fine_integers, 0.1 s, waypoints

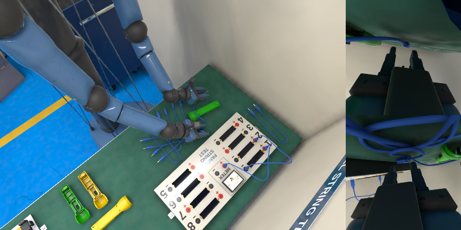R 582 -18 33, 62 52 -59, -64 77 0, 34. L 509 185 32, 57 65 -50, -75 66 0, 34. Base. Camera 601 -433 1011, -18 40 -90, 92 40 -1
58169,-1793,3278,-7629,20937,3878,3437,50909,18532,3177,-8785,19445,5051,3436,0,0,0

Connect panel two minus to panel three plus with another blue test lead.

58242,-1748,3262,-7699,21021,3931,3437,50635,18543,2338,-9668,19123,5558,2736,49,28,1
